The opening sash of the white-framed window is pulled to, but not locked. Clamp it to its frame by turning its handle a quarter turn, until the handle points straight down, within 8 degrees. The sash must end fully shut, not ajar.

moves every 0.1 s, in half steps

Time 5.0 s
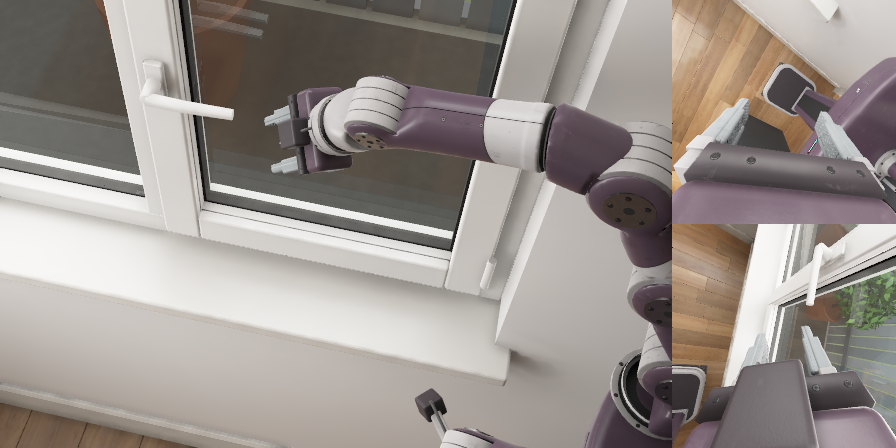C556 R489748438452577541486447583049e583695388 L548783336513597521597482519094e585687291

R446482532489530519500
R449488537489530519500
R459496539492526517500
R470504536493522514500
R482508528494516511500
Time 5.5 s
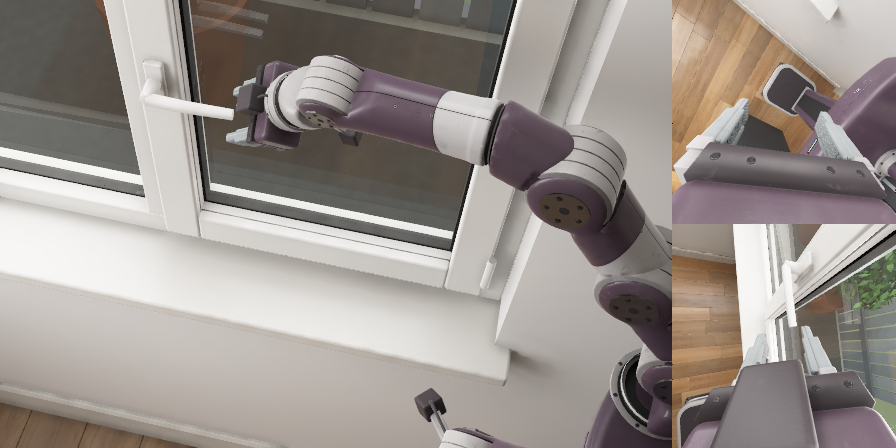C556 R478747447452575546514455588049e570704394 L548783336514597521597482519094e586687290

R492508521497512508500
R499504512
R501498502501502502500
hold
hold
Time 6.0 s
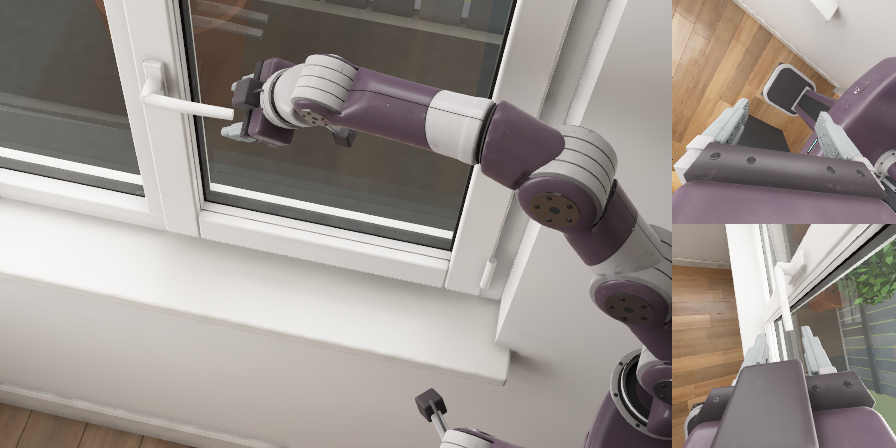C556 R477748450452574547519456588049e568706395 L548783336514597521597482519094e586687291

hold
hold
hold
R505496496
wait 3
R494510511500500500497
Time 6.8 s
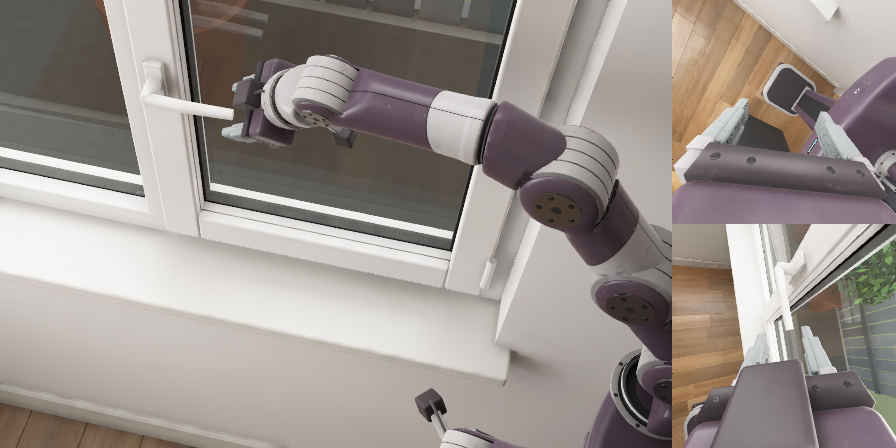C556 R477748450452574547519456588048e569705395 L548783336514597521597482519094e585687291

R484522523
R475536532500500500496
R471540533501500502492
R476536529
R483528521
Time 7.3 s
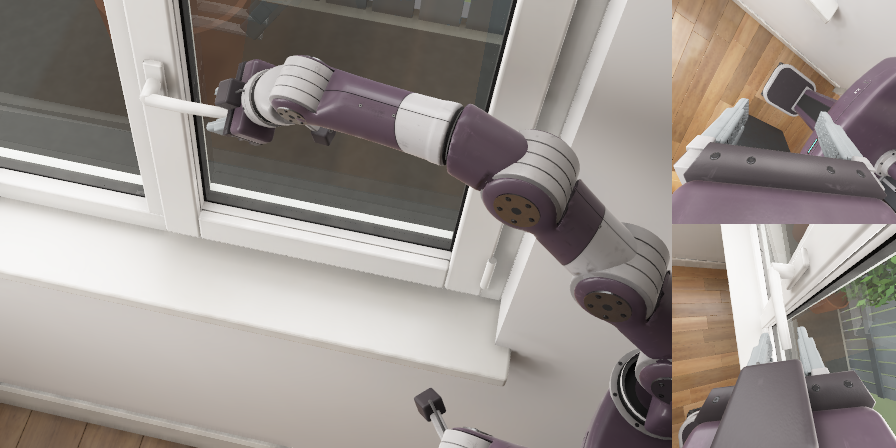C556 R470758458452574547519456588038e561714400 L548783336514597521597482519094e585687291

R488518512
R493512508
hold
R502500499500500500497
hold
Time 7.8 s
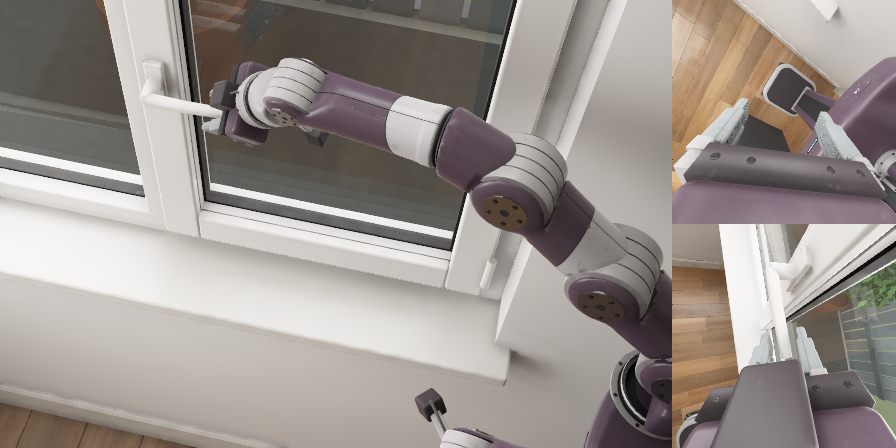C556 R469761460452574547519456588035e559718402 L548783336514597521597482519094e586687290

R501498497500500500464
hold
hold
hold
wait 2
R501514502501504506500
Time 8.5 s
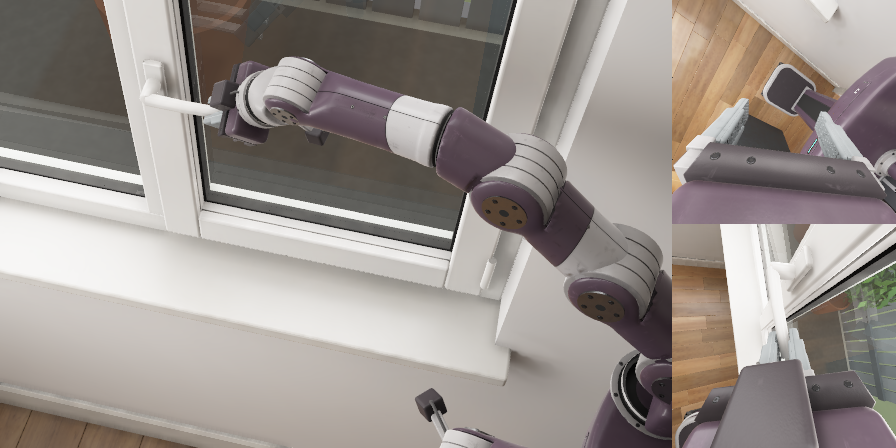C556 R469761460452574547518456588017e559718402 L548783336514597521597482519094e585687291

R498532505502506510500
R493554508502510519500
R485574511500516524500
R475582516498518528500
R465582519496518529500
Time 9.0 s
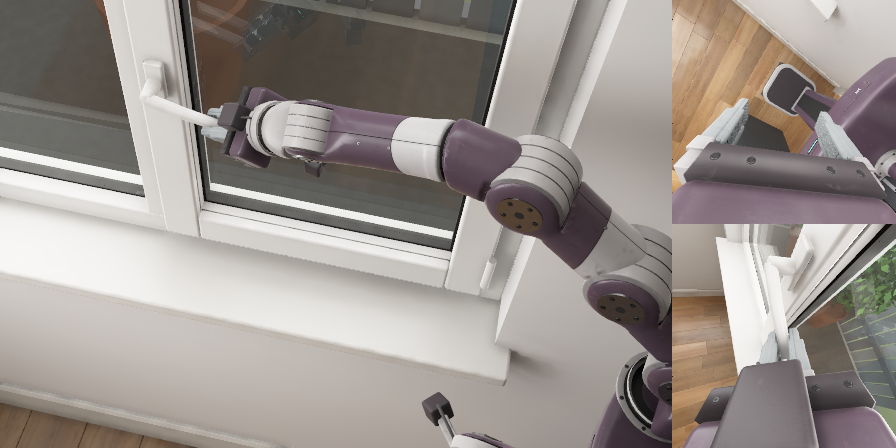C556 R467769460440560554533457584017e560717402 L550783335513597521597483519094e585687291

R456574519495518531500
R449566519493516532500
R443558520494514534500
R440548519493512537500e476588505 Le505498497
R437540521493510537500
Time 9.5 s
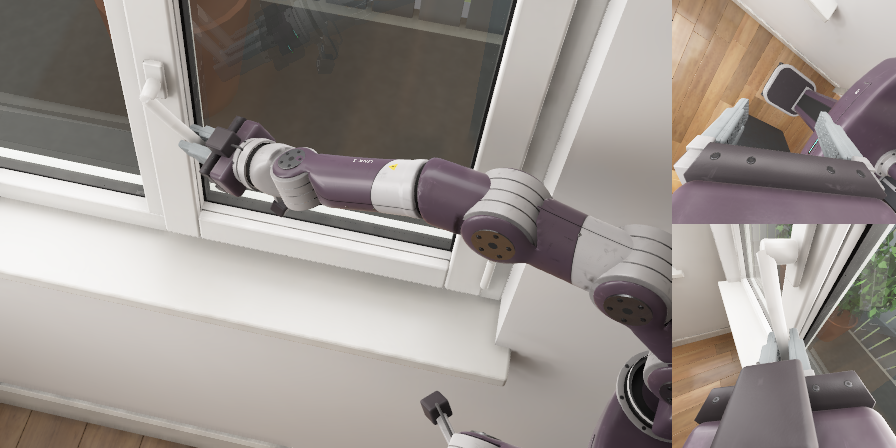C556 R457781463431541559552472580017e556733402 L549783335513597521597483519094e585688291

R435532522493508537500 L494502505
R439520520496506535500
R442512518498504534500
R449506518501502535500e479600508 Le503500501
R454500515503500534500e478580510 Le500500500
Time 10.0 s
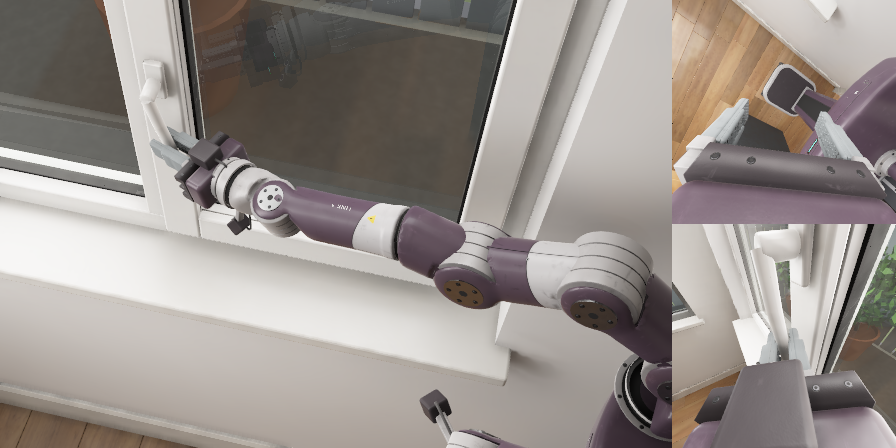C556 R446784466423517562561491578017e552762403 L549783336513597521597483519094e585687291

R456498514504500531500e475558512 Le501500502
R462496513503500525500e475542512 Le501500502
R468494511502498519500e478530510 Le501500502
R474494510501498513500e482518509
Re487512506 Le502502499
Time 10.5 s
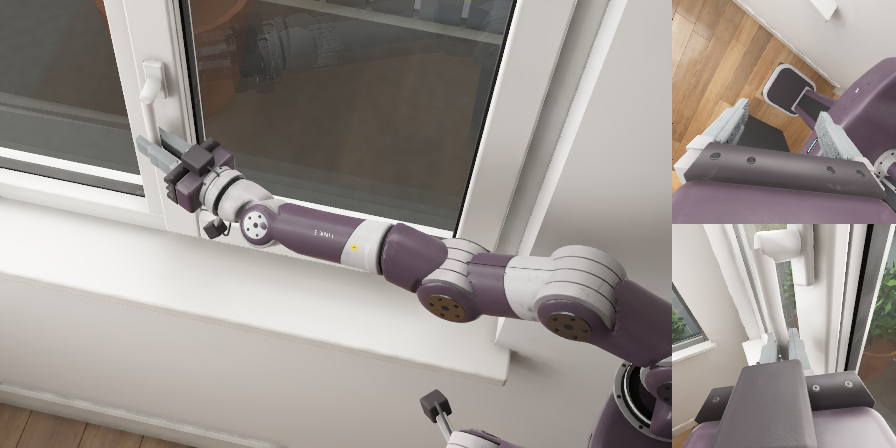C556 R441784467422500562562499578017e549774404 L549783336513597521597483519094e586688290

R484496508
R484496508498500501500
hold
hold
R494498505
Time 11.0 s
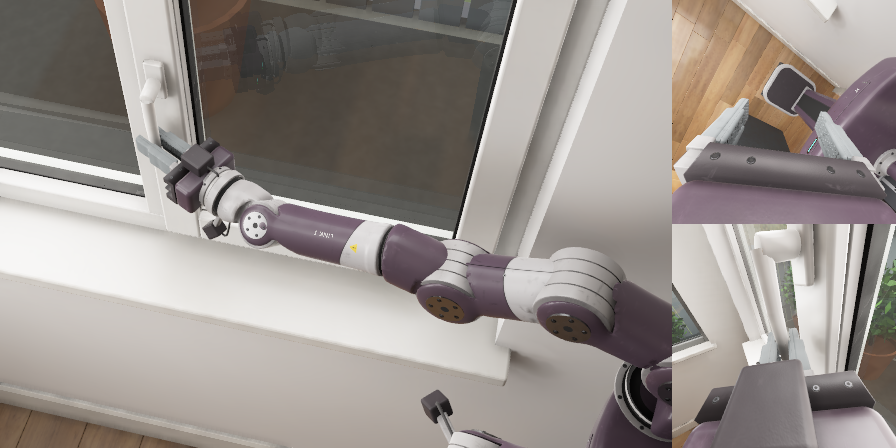C556 R441784467422500562562499578017e548774404 L549783336513597521597483519094e586688290

R504498503498498501513
R505500502e504482503
Re497492504
R507492497
R509494496
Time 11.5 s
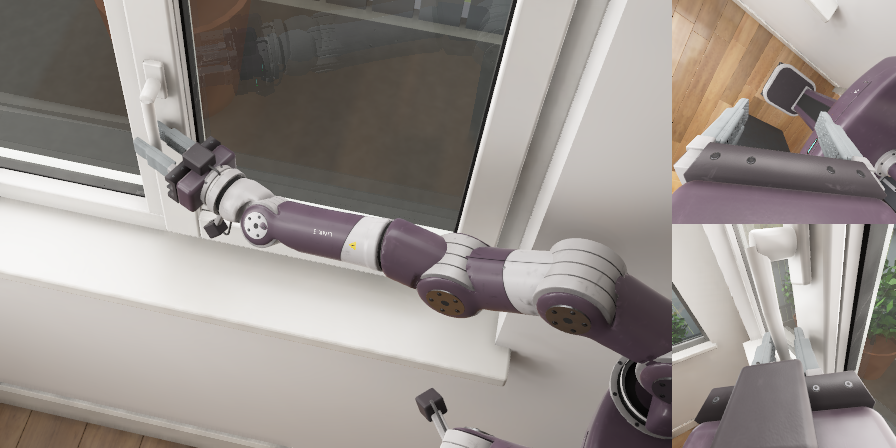C556 R442784467421500562562500579030e550771404 L549783336514597521597482519094e585687291

R515496489e506484495 L501498497e498502501
R522498481500500500506e515464489 L497498499e498504501
R537498467496500495500e524436480 Le499504503
R551498454491500491520e536418472 Le498502501
R561498441485500483500e541402465 Le497500499
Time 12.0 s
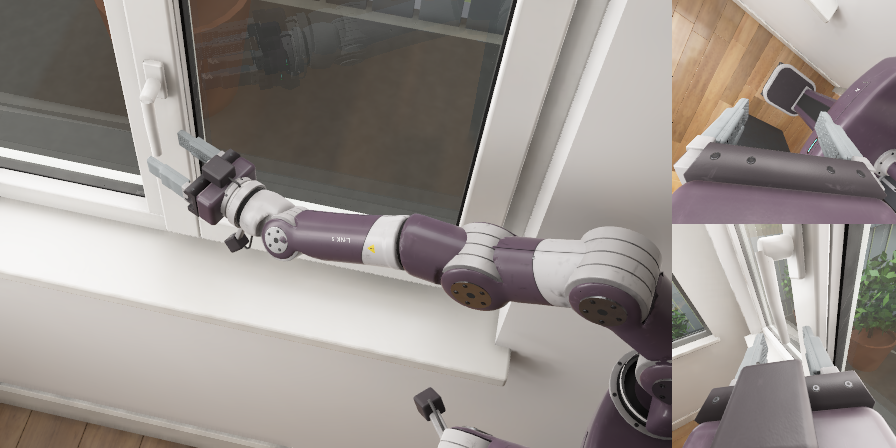C556 R451784460421506561561500579052e556759400 L548783336514597521596482519094e585687291

R560502430481502474520
R554500422477502469500
R544498420476500467516
R534494427477500469500
R525492435477500471506
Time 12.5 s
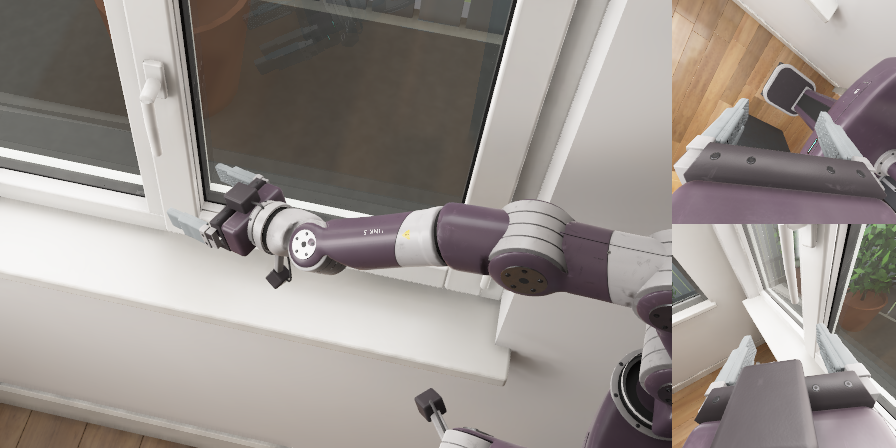C556 R463784441427538557562500579094e564733391 L548783336514597521597482519094e585687291

R515494453480500476500
R509496467485500483500
R507498481
hold
R503498496499500498500 L504498498
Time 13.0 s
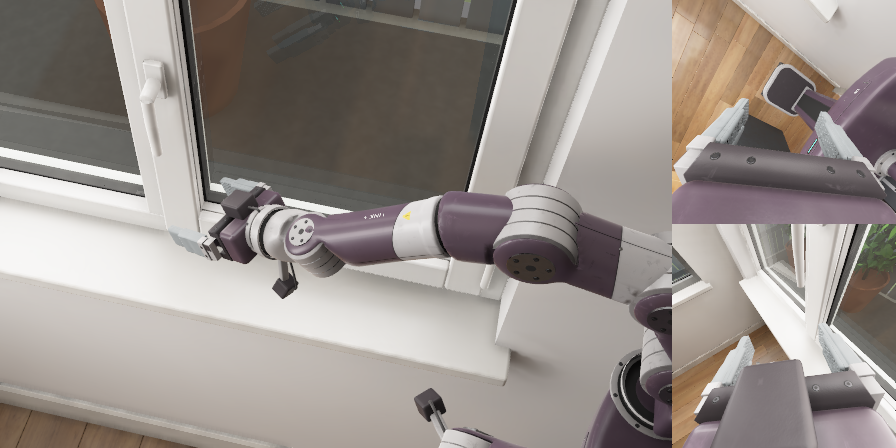C556 R464783435432550554562500579094e563722388 L548783336514597521597482519094e585687291

hold
hold
R502496499
hold
hold
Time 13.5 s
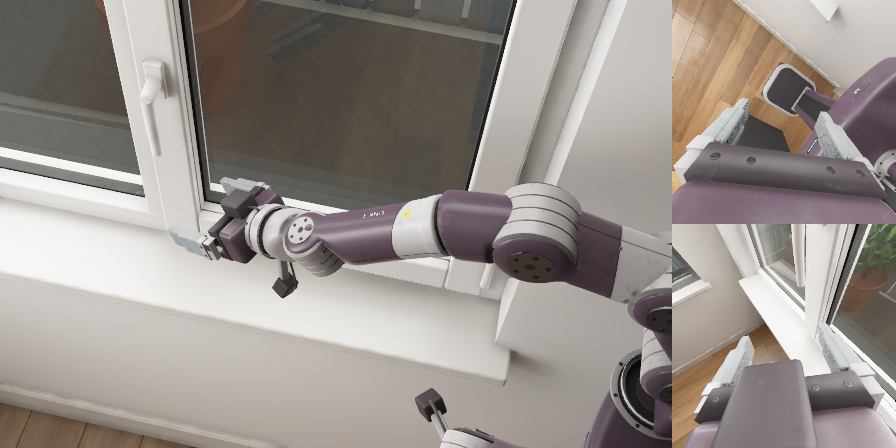C556 R464783435432550554562500579094e563722388 L548783336514597521597482519094e586687290

hold
hold
hold
hold
hold
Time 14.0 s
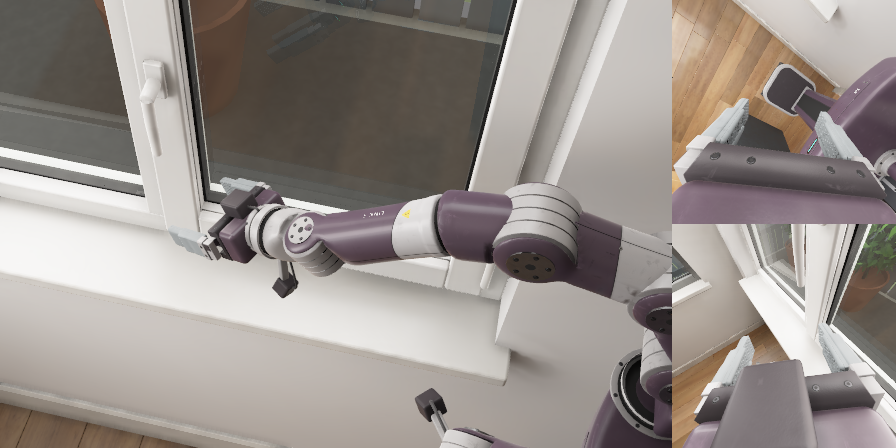C556 R464783435432550554562500579094e563722388 L548783336514597521597482519094e586687290

done
